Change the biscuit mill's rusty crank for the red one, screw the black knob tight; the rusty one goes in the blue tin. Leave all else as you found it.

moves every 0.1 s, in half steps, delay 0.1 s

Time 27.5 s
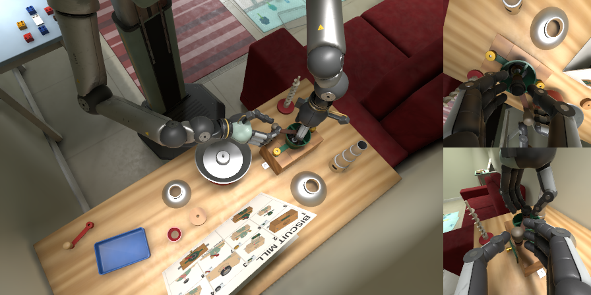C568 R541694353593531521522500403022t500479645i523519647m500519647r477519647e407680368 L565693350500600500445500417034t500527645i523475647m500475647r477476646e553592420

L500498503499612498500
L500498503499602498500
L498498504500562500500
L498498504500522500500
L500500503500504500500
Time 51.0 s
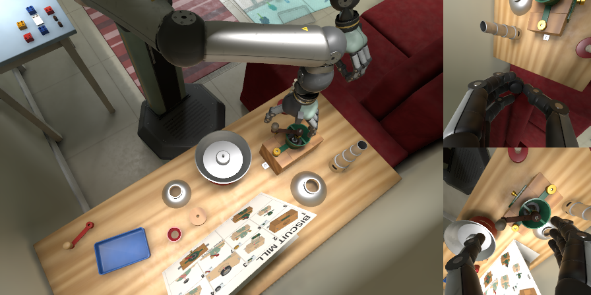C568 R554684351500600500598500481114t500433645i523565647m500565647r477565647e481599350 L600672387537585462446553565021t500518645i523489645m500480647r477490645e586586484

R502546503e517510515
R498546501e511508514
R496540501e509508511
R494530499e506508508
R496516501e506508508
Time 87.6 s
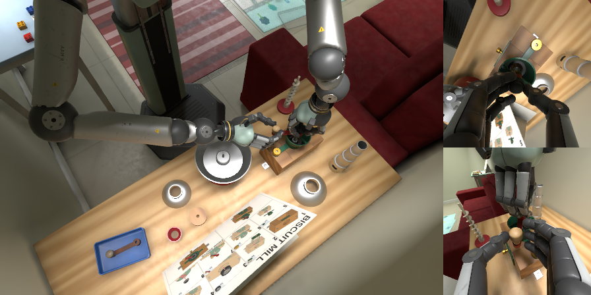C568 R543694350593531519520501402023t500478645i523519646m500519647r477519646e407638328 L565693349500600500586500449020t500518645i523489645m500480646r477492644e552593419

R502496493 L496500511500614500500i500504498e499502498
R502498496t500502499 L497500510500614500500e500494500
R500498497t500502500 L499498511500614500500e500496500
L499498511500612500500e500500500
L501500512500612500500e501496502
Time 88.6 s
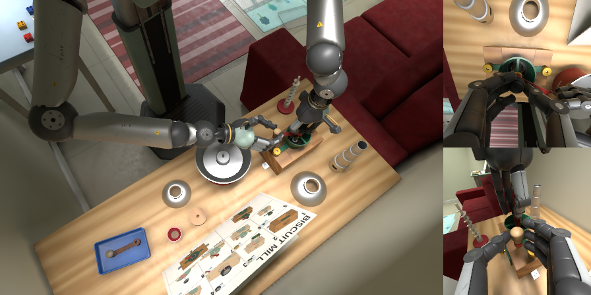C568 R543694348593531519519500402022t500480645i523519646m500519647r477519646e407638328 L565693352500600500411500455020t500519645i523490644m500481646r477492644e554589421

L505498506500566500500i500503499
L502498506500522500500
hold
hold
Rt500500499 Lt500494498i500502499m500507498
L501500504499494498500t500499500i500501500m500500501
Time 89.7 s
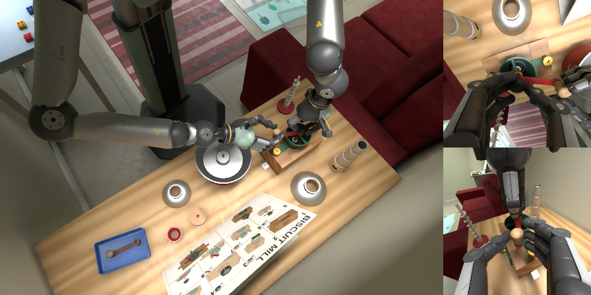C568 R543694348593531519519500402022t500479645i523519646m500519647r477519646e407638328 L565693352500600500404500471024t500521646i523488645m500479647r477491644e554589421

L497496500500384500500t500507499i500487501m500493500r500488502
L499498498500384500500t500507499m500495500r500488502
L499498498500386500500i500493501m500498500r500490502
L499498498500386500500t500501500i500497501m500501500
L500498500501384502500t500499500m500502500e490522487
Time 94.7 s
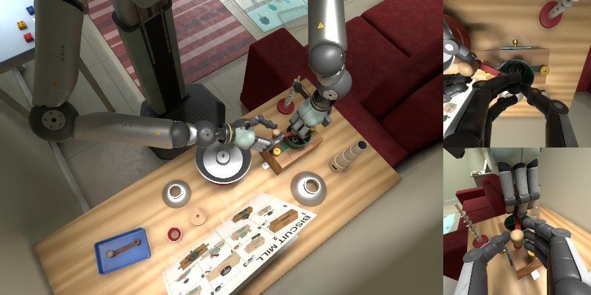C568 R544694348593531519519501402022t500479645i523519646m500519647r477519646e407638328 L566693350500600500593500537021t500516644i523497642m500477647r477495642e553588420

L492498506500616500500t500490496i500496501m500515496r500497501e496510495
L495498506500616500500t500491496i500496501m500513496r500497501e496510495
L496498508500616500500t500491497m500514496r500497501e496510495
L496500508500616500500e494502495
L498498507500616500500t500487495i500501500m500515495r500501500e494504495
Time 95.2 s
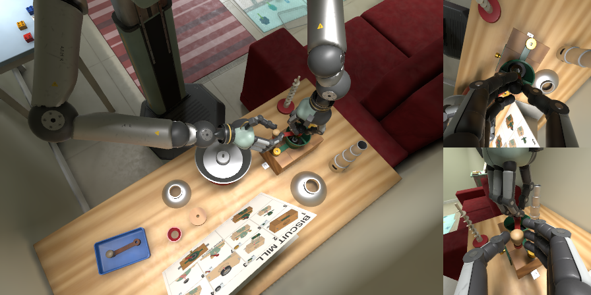C568 R543694348593531519519501402022t500479645i523519646m500519647r477519646e407638328 L566693350500600500576500435022t500518645i523491644m500478647r477490644e553589420

L499498508500616500500t500486494e498508497
L500500507500614500500t500485494i500502499m500515495e498508497
L500500507499616498500t500486495e498506497
L500498507499614498500t500487495e498506497
L500498507500616500500e498506497
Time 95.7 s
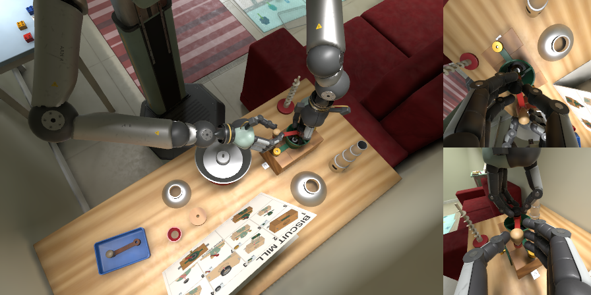C568 R543694348593531519519500402022t500479645i523519646m500519647r477519646e407638328 L565693350500600500477500403021t500517645i523492644m500478647r477491644e552589420

L502500506500616500500e494502495
L502500506500614500500t500488496i500499501e495500496
L502498506499616498500r500499500
L502498503500590500500
L502498503500544500500t500489496
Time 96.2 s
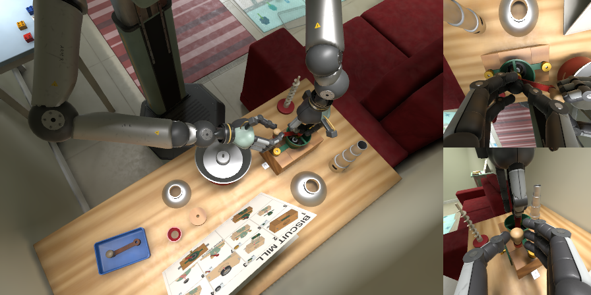C568 R543694348593531519519500402022t500479645i523519646m500519647r477519646e407638328 L565693351500600500403500475022t500518645i523492644m500478647r477491644e552587420

Lm500514495
Lt500490496i500499500
hold
Lt500495498m500507498
L501498504500494500500t500499500i500501500m500500501
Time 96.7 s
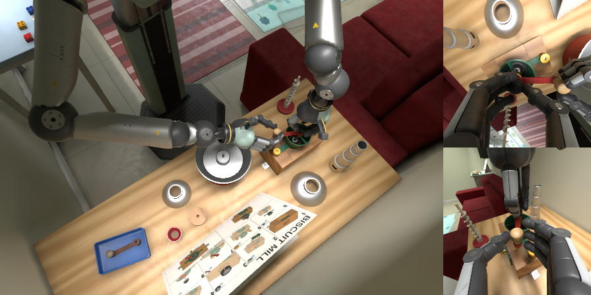C568 R544694348593531519519500402022t500479645i523519646m500519647r477519646e407638328 L565693351500600500400500495022t500518645i523491644m500478647r477490644e551586420

L501498504500490500500t500501500i500501500m500499500r500499500
L501500504500488500500i500499500
L500500503500462500500i500498500m500499499r500498500e507526500
L500500503500420500500t500501500i500497500r500498500
L502500503500394500500t500504500i500494501m500495500r500494501e513552500
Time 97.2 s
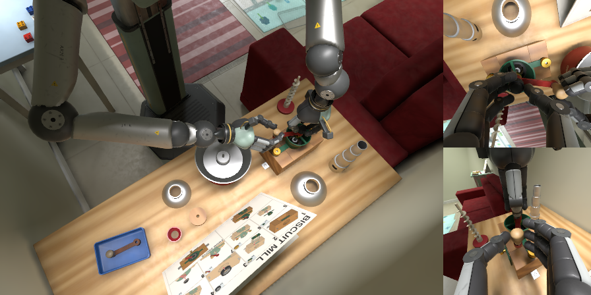C568 R543694348593531519519500402022t500479645i523519646m500519647r477519646e407638328 L565693350500600500404500471026t500520645i523490644m500476647r477489644e552587420

L501500504500386500500t500507500i500488502m500494500r500489502
L499500506501386502500t500508499i500488502m500496500r500489502
L498498504500386500500i500490501m500500499
L498498504500384500500t500501500m500502500r500495501
L498498504500386500500t500499500m500503500
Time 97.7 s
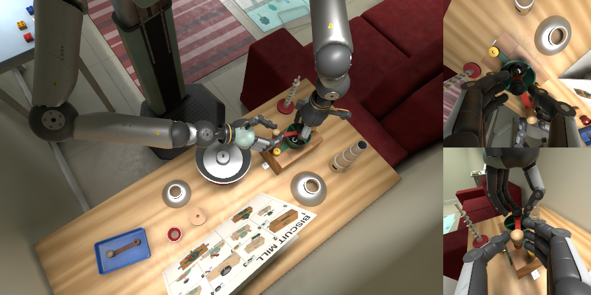C568 R544694348593531519519500402022t500479645i523519646m500519647r477519646e407638328 L566693350500600500481500402038t500528645i523477646m500472647r477477646e555597421

L498498504500386500500e494512492
L499500506501384502500e494504492
L501500504500386500500e492502493
L498500504500388500500e495504494
L500494503500384500500e494502492
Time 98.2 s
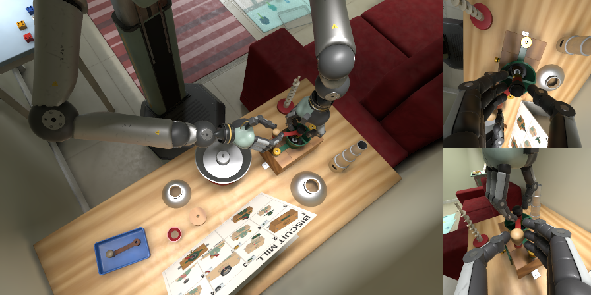C568 R544694348593531519519501402022t500479645i523519646m500519647r477519646e407638328 L566693350500600500578500438034t500527645i523475646m500475647r477475647e555600421

L499500506501386502500e493508490
L498498504501386502500e493504490
L498498504500384500500
L501498504500386500500e495504496
L501498504500384500500e495500494
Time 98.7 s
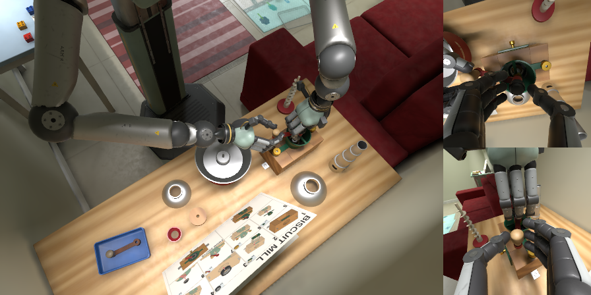C568 R543694348593531519519501402022t500479645i523519646m500519647r477519646e407638328 L565693350500600500592500540034t500527645i523475646m500475647r477475647e555601421

Re506498501 L498498504500384500500e495500496
L496498505500384500500e495506494
L499498506500384500500e495504494
L499502506498384501500e498506497
Re504502499 L501498504498384501500e495502496
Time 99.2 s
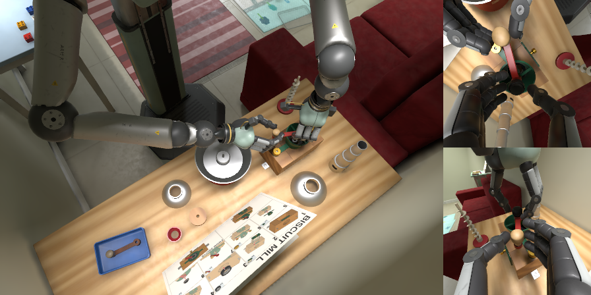C568 R543694348593531519519501402022t500479645i523519646m500519647r477519646e407637328 L565693350500600500506500600034t500527645i523475646m500475647r477475647e555601421

L501498504501386502500e494500495
Re503508498 L498500504501386502500
L500494503500386500500
L499498506500410500500
L499504508500456500500
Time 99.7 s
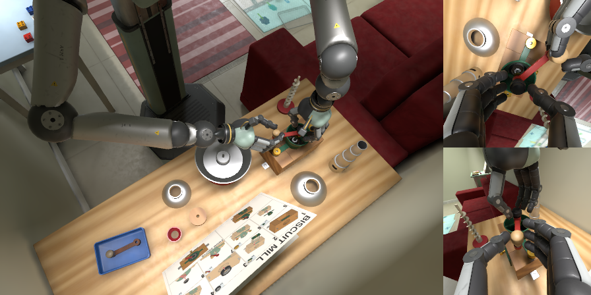C568 R543694348593531519519500402022t500479645i523519646m500519647r477519646e407637328 L566693350500600500416500554034t500527645i523475646m500475647r477475647e555601421

hold
hold
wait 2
L500498503500502500500t500498500i500501500m500502500r500502500
Lt500495500i500504500m500505500r500505500
L499498506500502500500i500508500m500505500
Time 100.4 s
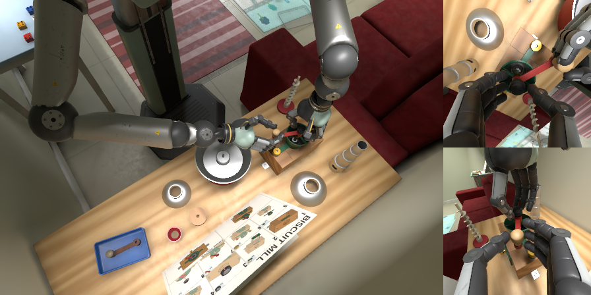C568 R544694348593531519519500402022t500479645i523519646m500519647r477519646e407638328 L566693350500600500411500545034t500527645i523475646m500475647r477476647e555603421

L499498506500504500500t500495500i500504500m500505500r500505500
L501498504500504500500t500495500i500504500m500505500r500505500
L500498503500506500500t500499500i500499500m500501500r500501500
L498498504500510500500t500487495i500506498m500507497r500505498
L499498506497520500500t500475488i500512495m500514494r500511495
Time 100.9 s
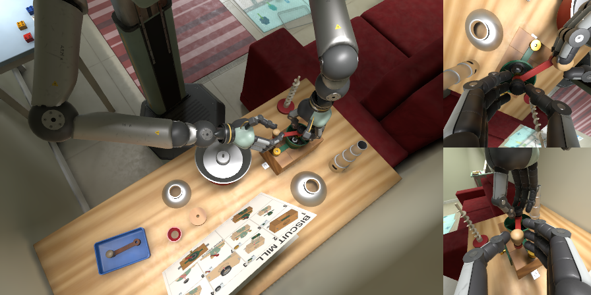C568 R544694348593531519519500402022t500479645i523519646m500519647r477519646e407637328 L566693350500600500412500548024t500522645i523481646m500480647r477482647e555603421

L499498506497556500500t500467481i500517493m500519492r500516493e499480498
Re501502502 L501496504500594500500t500471484i500513495m500521492
L503496500500610500500i500508498m500525491e489472489
L502496499500612500500t500475487m500528490r500503500
L502496499498614501500m500529489
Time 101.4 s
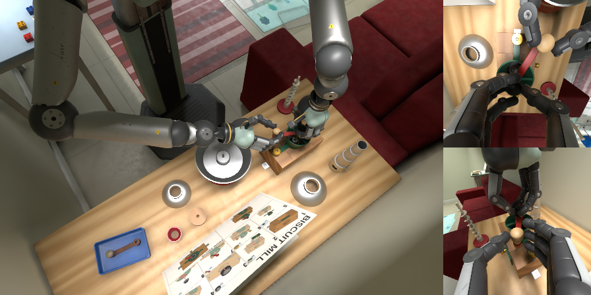C568 R543695348593531519520501402022t500479645i523519646m500519647r477519646e407638328 L565693351500600500456500590020t500514642i523498640m500476647r477498640e555598421

L499496498498616501500t500476488
L499496498498616501500t500478489i500499501m500528490
L496496498500616500500t500480491i500498501m500527490r500499501
L496496501499618498500t500483493i500497502m500523493r500497502
L494496502499618498500t500485494i500496502m500522493r500496502e485486491
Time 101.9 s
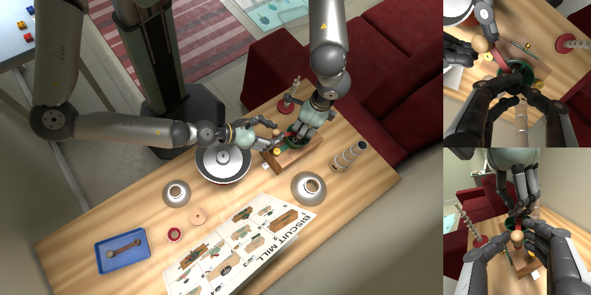C568 R544694348593531519519500402022t500479645i523519646m500519647r477519646e407638328 L566693351500600500558500581020t500514642i523499641m500476647r477498641e554591421

L495496504500616500500t500487495i500496502m500521494r500496502e492502493
L495498504500614500500t500489495i500496501m500518494r500496501e491508492
L495498504500616500500t500491496i500496501m500517495r500496501e492506493
L495498506500618500500t500492497i500496501r500496501e492506493
L495498506500616500500m500519494e496510495
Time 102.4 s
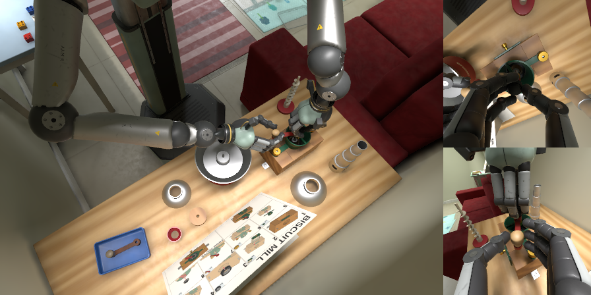C568 R544694348593531519519501402022t500479645i523519646m500519647r477519646e407638328 L566693350500600500599500486021t500516644i523493643m500477648r477493643e552589420

L498498507500616500500t500487495i500501500m500519493r500501500e496510495
L499500508500616500500t500484493m500519493e498508497
L499498508500616500500t500483493i500503499m500519493r500503499e494504495
L500498507500616500500i500502500e498506497
L500498507499616498500t500485494i500501500r500501500e498508497
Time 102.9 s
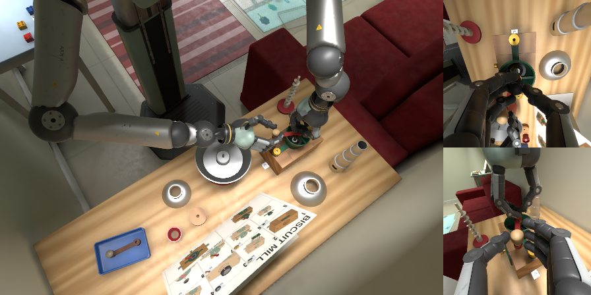C568 R543694348593531519519501402022t500479645i523519646m500519647r477519646e407638328 L565693350500600500533500406021t500518644i523493643m500479647r477493643e552589420

L502498509499616498500t500486495i500500501m500518494r500499501e498506497
L502498509500614500500t500487495i500499501e498506497
L503500508500616500500t500488496i500498501r500498501e492506493
L503500508499616498500t500489496m500514495e494504495
L503498508499616498500t500491497i500498501m500514496r500498501e491494495
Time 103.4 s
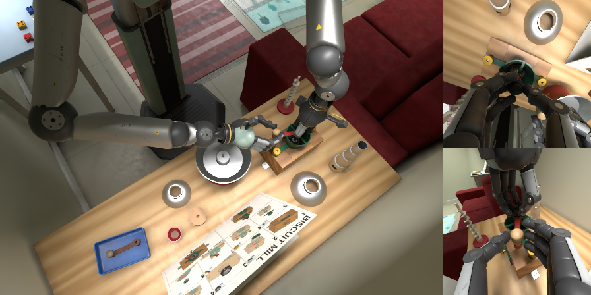C568 R543694348593531519519500402022t500479645i523519646m500519647r477519646e407638328 L565693350500600500432500427021t500518645i523493644m500479647r477492644e552589420

L504498505499610498500i500498500e487488493
L504500505500572500500t500492497m500515495r500498500
L504498505500528500500i500498500r500498500
hold
Lt500489496i500501500m500516495r500501500
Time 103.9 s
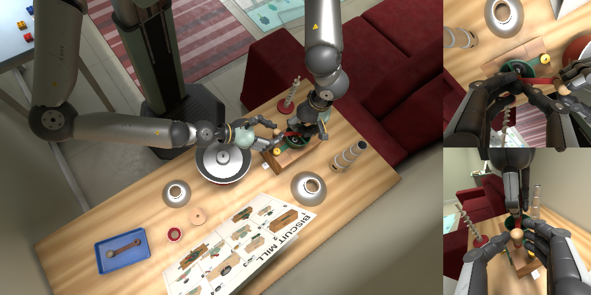C568 R543694348593531519519500402022t500479645i523519646m500519647r477519646e407638328 L565693350500600500400500494022t500519645i523490644m500479647r477490644e551586420

L501500504m500513496
Lt500496499i500501500m500505499r500501500
L501498504500496500500t500501500i500499500m500499500r500499500
L501498504500490500500i500498500r500498500
L502500503500482500500t500501500m500499500
L501500502500446500500t500501500i500498500r500497500e506530498
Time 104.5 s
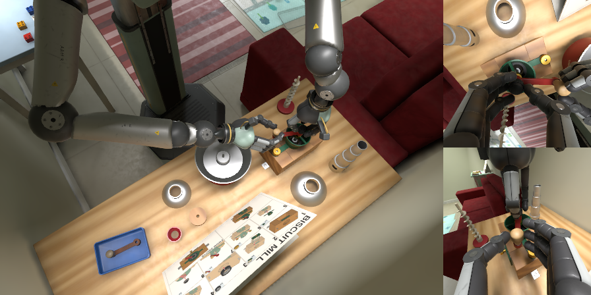C568 R544694348593531519519500402022t500479645i523519646m500519647r477519646e407638328 L565693350500600500401500488025t500521645i523490644m500478648r477489644e551586420

L500500503500408500500t500502499i500496500m500497499r500496500e513550500
L501500504500390500500t500506499i500490501m500495499r500490501
L502500506500386500500t500507500i500489502r500489502
L498498504500384500500t500507500i500490502m500498500
L498498504500384500500t500503500m500501500r500494501
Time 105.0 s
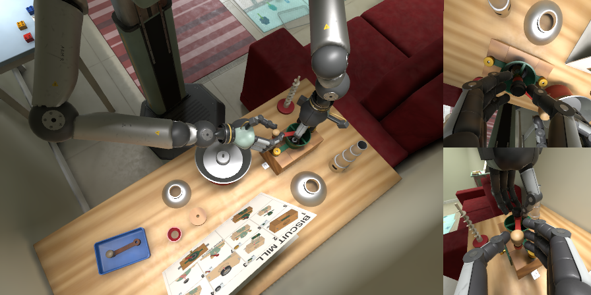C568 R544694348593531519519501402022t500479645i523519646m500519647r477519646e407638328 L566693350500600500448500415035t500526645i523480646m500473647r477479646e555595421

L498498504501384502500t500500501
L499498506501384502500t500498500i500498500
L499498506502384499500e491514492
L499500506502386499500e493504490
L497498502500388500500e490502493
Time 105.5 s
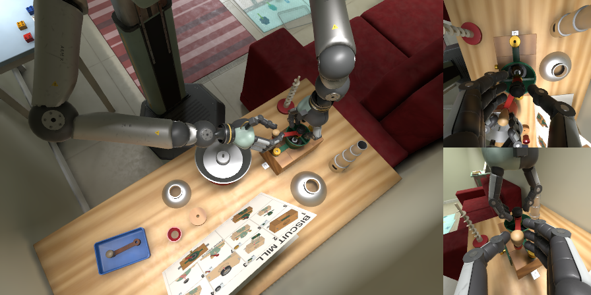C568 R544694348593531519519500402022t500479645i523519646m500519647r477519646e407638328 L566693351500600501552500415035t500527645i523475646m500475647r477475646e555601421

L500498503500384500500e494504492
Re507498500 L500496503500384500500e494502495
L499498506500386500500e495506494
L501498504498384501500e498504497
L499502506498384501500e498506497
